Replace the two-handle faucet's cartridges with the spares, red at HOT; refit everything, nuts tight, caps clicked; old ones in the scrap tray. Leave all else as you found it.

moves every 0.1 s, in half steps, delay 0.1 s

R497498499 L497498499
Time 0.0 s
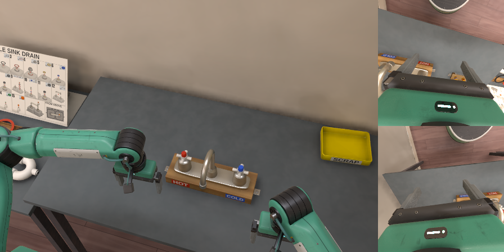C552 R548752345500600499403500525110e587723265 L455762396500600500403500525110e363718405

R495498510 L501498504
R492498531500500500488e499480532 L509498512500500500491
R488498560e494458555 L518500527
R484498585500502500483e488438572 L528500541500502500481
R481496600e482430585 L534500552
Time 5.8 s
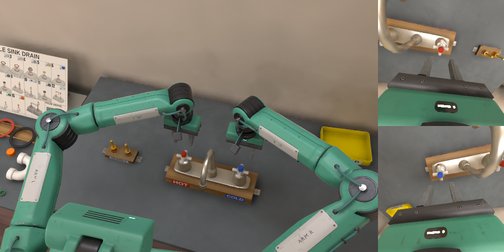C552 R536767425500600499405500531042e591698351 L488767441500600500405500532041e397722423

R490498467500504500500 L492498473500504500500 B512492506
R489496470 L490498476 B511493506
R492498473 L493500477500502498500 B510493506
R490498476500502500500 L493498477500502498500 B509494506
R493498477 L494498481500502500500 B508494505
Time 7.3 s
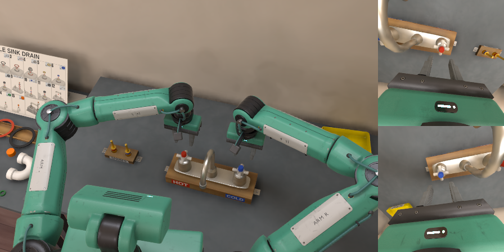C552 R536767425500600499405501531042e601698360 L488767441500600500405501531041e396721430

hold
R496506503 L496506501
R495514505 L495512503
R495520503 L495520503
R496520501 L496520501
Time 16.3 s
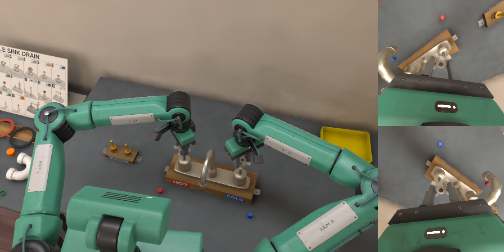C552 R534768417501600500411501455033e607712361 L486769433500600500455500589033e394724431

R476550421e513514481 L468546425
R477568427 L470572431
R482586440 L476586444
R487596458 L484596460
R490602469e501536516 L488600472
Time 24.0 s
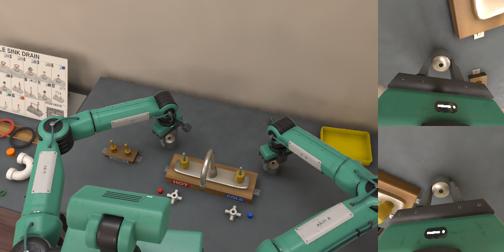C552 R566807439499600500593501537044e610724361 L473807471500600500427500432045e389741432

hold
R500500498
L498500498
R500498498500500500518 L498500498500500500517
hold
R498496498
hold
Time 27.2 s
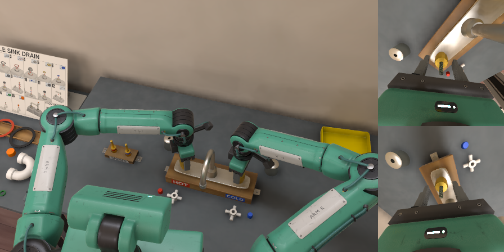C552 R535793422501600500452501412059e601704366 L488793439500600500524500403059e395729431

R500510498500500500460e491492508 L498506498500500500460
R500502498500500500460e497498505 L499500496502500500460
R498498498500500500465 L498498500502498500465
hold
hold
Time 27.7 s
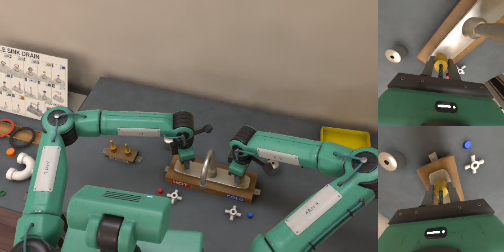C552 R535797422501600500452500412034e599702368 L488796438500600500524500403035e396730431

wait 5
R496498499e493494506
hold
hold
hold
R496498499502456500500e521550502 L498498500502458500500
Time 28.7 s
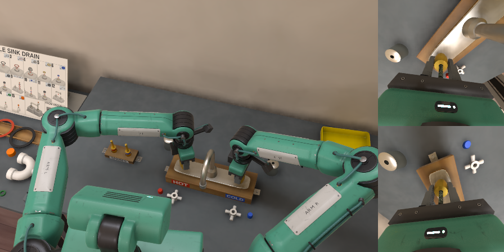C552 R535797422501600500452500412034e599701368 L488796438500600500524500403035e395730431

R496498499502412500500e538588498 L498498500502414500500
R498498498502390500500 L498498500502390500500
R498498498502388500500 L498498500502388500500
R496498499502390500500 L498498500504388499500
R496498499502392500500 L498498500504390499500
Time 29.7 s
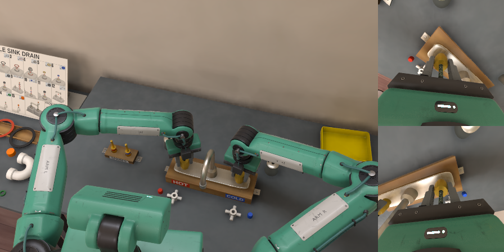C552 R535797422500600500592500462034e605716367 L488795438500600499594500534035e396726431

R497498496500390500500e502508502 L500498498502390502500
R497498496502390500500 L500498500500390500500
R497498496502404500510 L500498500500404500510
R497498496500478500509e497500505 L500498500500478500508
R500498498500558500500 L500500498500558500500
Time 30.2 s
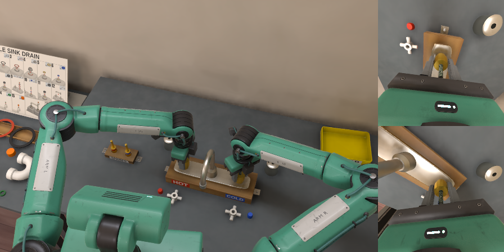C552 R535797422499600500585501553040e606718366 L488795438500600499527501596044e397722430

R498498498500602500500 L497500496500600500500
R498498498500610500500e496490503 L496498499500608500500
R498498498500610500500 L498496498500610500500
R498496500500610500500 L498498498500610500500
R498498498500608500500e495494505 L497500496500610500500
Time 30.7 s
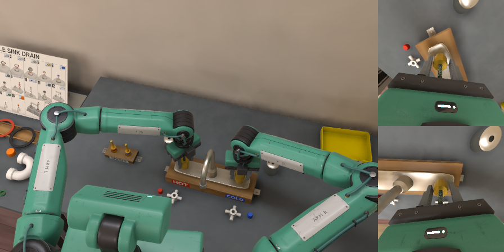C552 R535797422499600501598501480043e605716366 L488795439500600500586500552043e396725431

R498498498500608502500 L498498498500610500500
R498498498500610502500e495490503 L498498498500610500500
R500498498500610500500 L498498498500608500500
R500498498500610500500 L500498498500610500500
R498498498500604500500e497492505 L498498498500606500500
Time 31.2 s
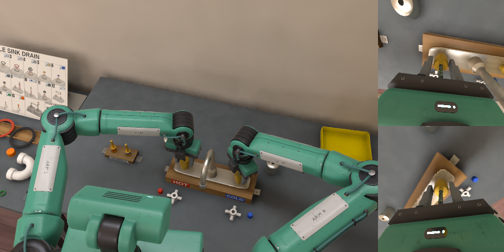C552 R535797422500600501538501407043e605714367 L488795438500600500591500458043e395728431

R498498498500578500500 L500498498500578500500
R498496498500548500500 L498498498500546500500
R498498498500530500500 L498500498500530500500
R498498498500526500500 L498498498500526500500
R498498498500526500500 L500498498500526500500
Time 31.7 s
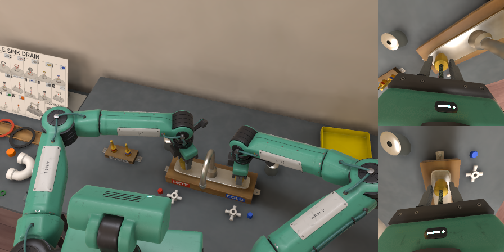C552 R535797422501600501477501403043e604713367 L488795439500600500549500413043e395730431

R498498498500528500500 L498498498500526500500
R493500497500526502500e483466507 L498498498500528500500
R495498497500516500460e461416510 L498498498500518500460
R500494498500472500460e482462504 L497498496500472500460
R500494498500424498461e522544496 L495498497502422500460
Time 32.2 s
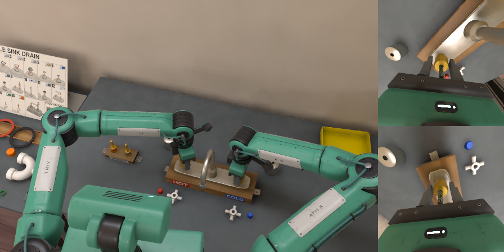C552 R534797422500600500456501410038e601705368 L488795439500600500528500404043e395730431

R502496498500396500500 L500498498502396500500e506490499
R500496498502390500500 L502498498500392500500
R500496500502390500500 L496496499502392500465
R500496500502390500500 L498496498502390500500
R500496500502390500500 L498496498502390500500e506488499
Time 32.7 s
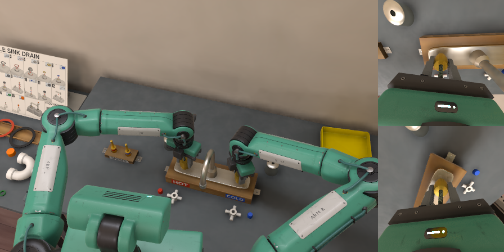C552 R534797422500600500538500407034e604713367 L488796438499600500590500457035e396728431

R500496500502390500500 L498496498502390500500
R500496500502390500500e502506500 L500496498502390500500
R500496500502388500500 L500496498502390500500
R498496500502390500500 L500496498502392500500e504484497
R498496500502390500500 L500496498502390500500
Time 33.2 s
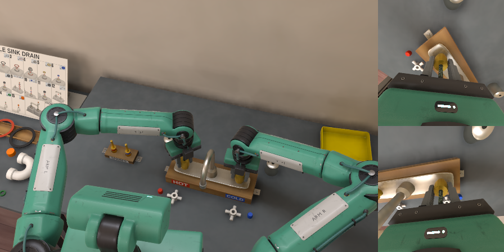C552 R535797422499600500598500480034e605715367 L487796438499600499585501552035e396726431

R498496500502390500500e499506504 L502496498502390500500
R498496500502404500510 L502496500502404500510
R496496501502476500508 L502496500502478500508
R498496500502558500500e498496502 L500498500500558500500
R498498498500602502500 L498500498500602500500
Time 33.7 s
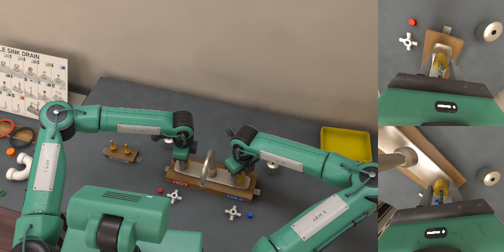C552 R535796422499600499585501553042e605717367 L488795438500600499527501596043e397722430

R498498498500608502500e498494500 L496498499500608500500
R497498496500610500500 L498498498500610500500
R498498498500610500500e493488506 L498498498500610500500
R498498498500610500500 L498498498500610500500
R500498498500610500500 L498498498500610500500
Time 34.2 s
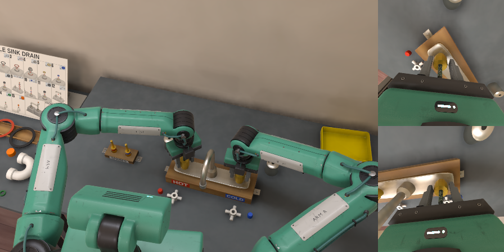C552 R535797422499600501592501461042e605715366 L488795439499600500594501534043e396726431

R500498498500610500500e495492505 L498498498500610500500
R498498498500610502500 L497498496500610500500
R498496498500610502500 L497498496500610500500
R498498498498604500500e495490505 L498500498500604500500
R500498498500580500500 L500498500500580500500
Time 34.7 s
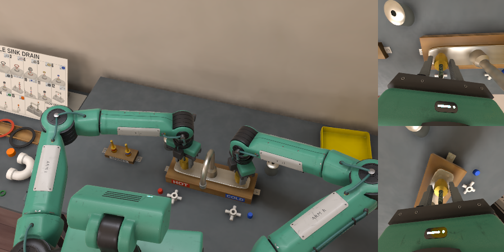C552 R535797422500600501519501402042e604713367 L488795438500600500580501440043e395729431

R498498498500550500500 L500498498500550500500
R498496498500536500500 L498498498500536500500
R498496498500532500500 L498498498500532500500
R498498498500532500500 L498498498500532500500
R493500497500530500500e481460508 L498498498500532500500
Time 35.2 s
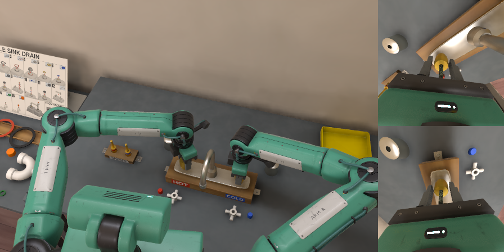C552 R535796422501600501469501405042e604712367 L488795439500600501541501409043e395730431

R498498498500510500460e469436508 L498498498500510500460
R498494498500458500460e496490501 L498498498500458500460
R500496498500414498464e526558497 L497498496500412500462
R502496498500394498500 L498498500502392500500e506488499
R500496498502390500500 L498498498502388500500
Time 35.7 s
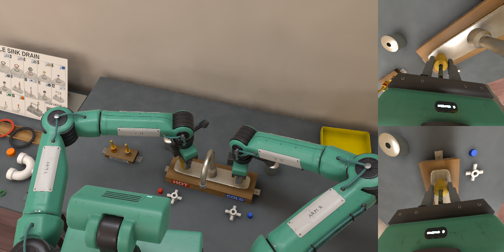C552 R535797422500600500485500401035e603710367 L488795438500600500556500417035e396730431

R500496498502388500500 L498498498502388500500
R500496500502390500500e504510499 L498498498502390500500
R500496500502390500500 L498498498502392500500
R500496500502390500500 L498498498502392500500
R500496500502390500500e502508502 L500498498502390500500e503484495
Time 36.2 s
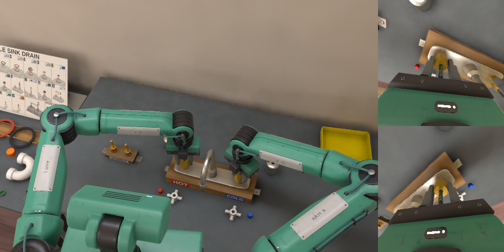C552 R535796422500600500574500433034e605715367 L488795438500600499600500501035e396727431

R500496500502390500500 L500498498502390502500
R498496500502390500500 L500498498502390502500
R498496500502390500500e502508502 L500498498502390500500
R498496500502390500500 L500498498502390500500
R498496500502406500500e500502502 L502498500502406500500
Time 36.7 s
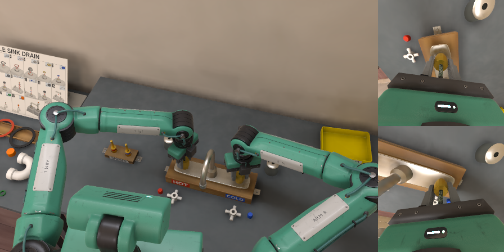C552 R535796422499600499597501525034e606717367 L487795438500600499554501584035e396723430

R498498500502446500500 L502498500500446500500
hold
hold
L500498500
R496498501502508500510 L498498498500508500510
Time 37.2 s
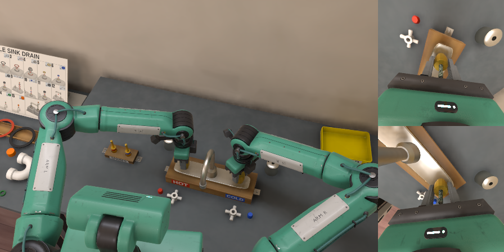C552 R535796422499600499577501564034e606717367 L487795438500600499513501599035e397722430

R496498501502544502508 L498498498500544500508
R496498501502584502500 L498498498500584500500
R497498496500606500500e498492500 L498498498500606500500
R497496496500610500500 L498498498500610500500
R497496496500610500500e495488503 L498496498500610500500
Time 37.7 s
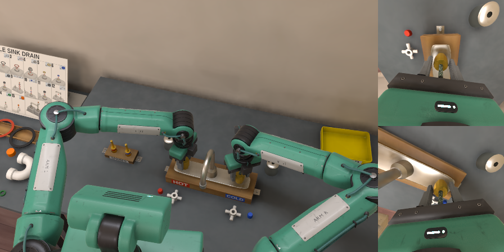C552 R535796422499600500598501520042e606717366 L488795438499600499559501581043e396724430

R500498498500610500500 L498498498500610500500
R498498498500610500500 L500498498500610500500
R498498498500610500500e495492505 L500500498500610500500
R498498498500610500500 L500498498500610500500
R498498498500610502500e493490506 L497498496500610500500
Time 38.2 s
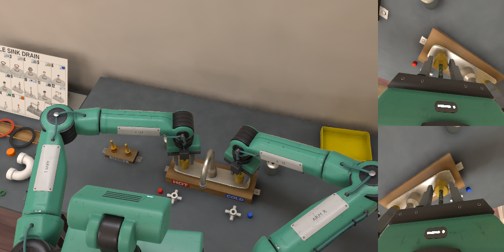C552 R535796422500600501570501429042e605715367 L488795438499600500600501495043e396727431

R498498498500610502500 L498498498500610500500
R498498498500604500500 L498498498500602500500
R498498498500576500500 L498498498500576500500
R498498498500548500500e495492505 L498498498500548500500
R500498498500532500500 L500500498500532500500
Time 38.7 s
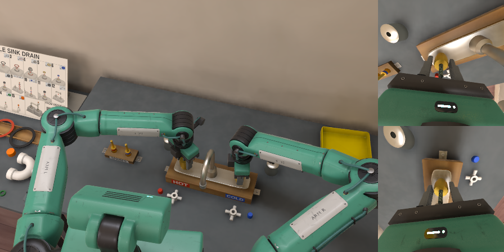C552 R535796422501600501488501401042e604713367 L488795438500600501559501419043e395730431

R499498496500528500500 L500498498500528500500
R498498498500526500500 L498498498500528500500
R498498498500528500500 L498498498500528500500
R491498498498526500500e476452511 L498498498500526500500
R495498497500506500460e465426507 L498498498500506500460
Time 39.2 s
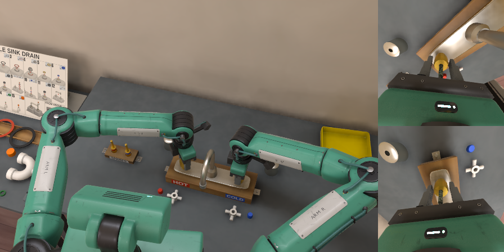C552 R535796422501600501462501407042e604712367 L488795438500600501534501406043e395730431

R500494500502458500460e494488501 L495498497500456500460e504494497
R501496496500414500465e525556495 L497498496500412500464
R502496498500394500500 L498498498500392500500
R502496498502388498500 L498498498502390500500
R500496500502388498500 L496498499502390500500
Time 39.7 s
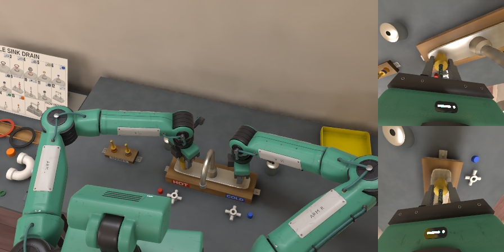C552 R534796422500600500504500400034e603711367 L488795438500600500571500430035e395729431

R500496500502390498500 L498498498502390500500
R500496500502388500500e504510499 L497498496502390500500e506486499
R500496502502388500500 L497498496502392500500
R500496502502388500500 L497498496502390500500
R498496502504388499500e500508502 L499498496500390500500
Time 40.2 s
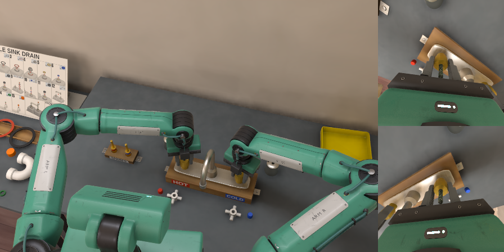C552 R534796422499600499586500449034e605714367 L488795438500600500598500521035e396726431

R498496502504388499500 L499498496500390500500
R496496503502388500500 L500498498502390500500
R496496503502388500500e501508504 L500498498502390500500
R495496503502422500510 L500498498500424500510
R495496503502502502508 L500498498500504500508
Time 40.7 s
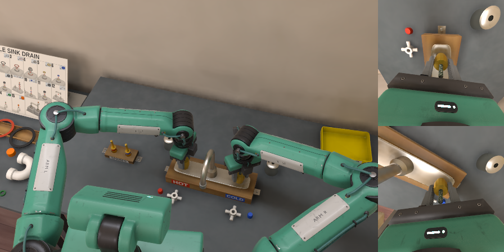C552 R535796422499600499590501543034e605716367 L487795438500600499536501593035e396723430

R496498501502572502500 L498498498500574500500
R500498498500604500500e498494500 L498498498502606500500
R499498496500610500500 L500498498502610500500
R498498498500612500500e496490503 L498498498500610500500
R498498498500610502500 L498498498498610500500
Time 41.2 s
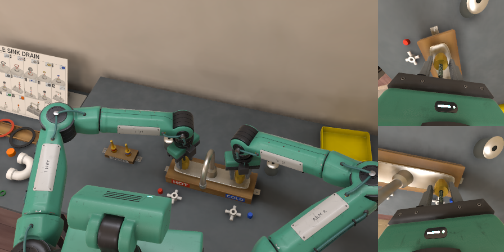C552 R534796422499600500600501494042e605715367 L488795438500600500577500563043e396725431

R498498498500610500500e495490505 L498498498500610500500
R500498498500610500500 L498498498500610500500
R498498498500608500500e493488506 L498498498500610500500
R498498498500610502500 L498498498500610500500
R498498498500610502500 L500498498500610500500e504506501
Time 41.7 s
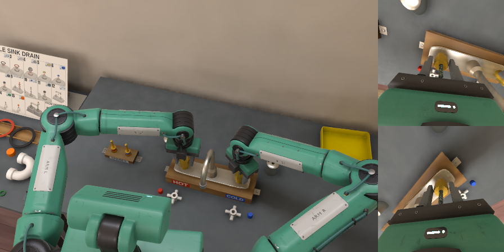C552 R535796422500600501550501413042e604713367 L488795438499600500595501470043e396728431

R500498498498598500500 L500498498500598500500
R498498498500570500500 L498498498500570500500
R498498498500546500500 L498500498500544500500
R497496496500532500500 L498498498500532500500
R500496498500530500500e495492503 L497498496500532500500
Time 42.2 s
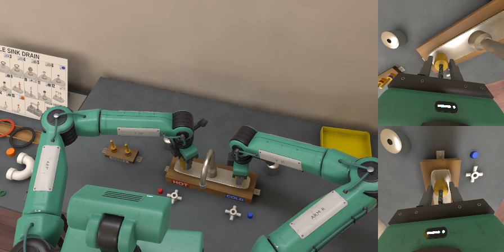C552 R534796422500600501479501402042e604712367 L488795438500600501551501414043e395729431

R498498498500532500500 L497498496500532500500
R493500497500532500500e471448510 L498498498500532500500
R495498497500502500460e473446507 L498498498500502500460
R500494500500446500460e504512501 L498498498500446500460
R499496496500406500490e528562496 L498498498502406500460
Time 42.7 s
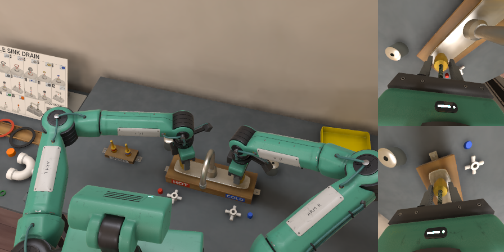C552 R534796422501600501458501409035e600704368 L488795438500600500531501405041e395730431

R500496498502392500490 L500498498502390500500
R500496498502390498490 L498498498502388500500
R500496500502388498500 L498498498502390500500
R500496500502390500500e504510499 L498498498502392500500e504486499
R500496500502390500500 L498496498502390500500
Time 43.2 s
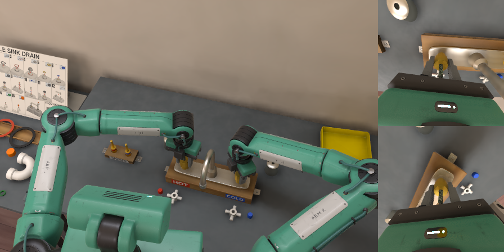C552 R534796422500600500547500412034e604714367 L488795438499600499594500467034e396729431

R500496500502390500500 L498496498502390500500
R498496500504390499500e502508500 L498496498502390500500
R498496502504390499500 L498496498502390502500
R498496502502388500500 L498498498502390502500
R496496501502390500500e502508502 L498498498502390500500
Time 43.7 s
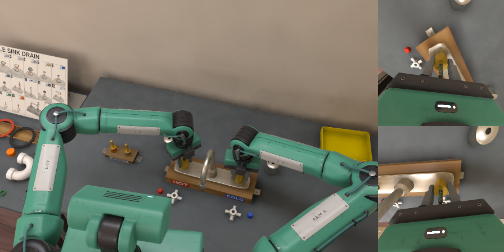C552 R535796422499600500599501490034e605716366 L488795438500600499580501560034e396725431

R496496501502390500500 L498496498502390500500
R496496501502414500500 L498498498502414500500e505482497
R496496501502454500500 L498498498500456500500
hold
R494496501
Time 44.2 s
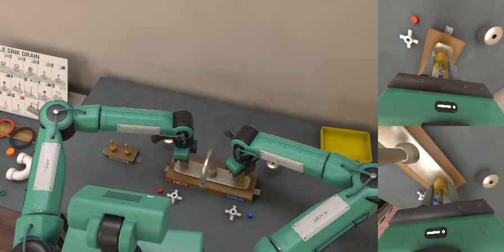C552 R535796422499600499578501563034e606717367 L488795438500600499514501599034e396722430

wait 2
R496496499
R496496499502524502510 L498498498500522500510
R496496499502566502508e496492501 L498498498500564500508
R498496498500598500500 L498498498500598500500
R498498498500610500500 L498498498500610500500
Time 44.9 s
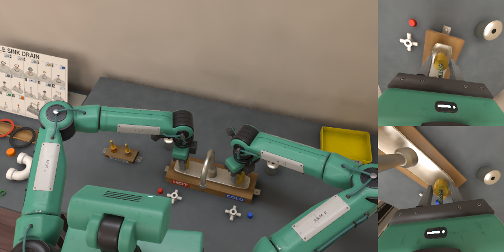C552 R535796422499600500588501547042e606717366 L488795438500600499533501594043e396722430

R498498498500610500500e498496502 L498498498500610500500
R498498498500610500500 L500498498500608500500
R498498498500610500500e496488503 L498498498500610500500
R498498498500610500500 L498498498500610500500
R498496498500610500500 L498498498500610500500
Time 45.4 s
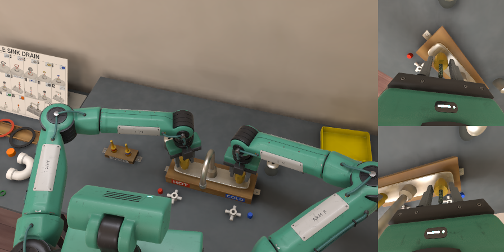C552 R535796422499600500588501452042e605715366 L488795438499600499597501525042e396726431

R500498498500610500500e493490506 L498498498500610500500
R500498498500608500500 L498498498500610500500
R498498498500610502500 L498498498500610500500
R498498498500592502500e493492506 L500498498500592500500
R498498498500562500500 L500498498500562500500
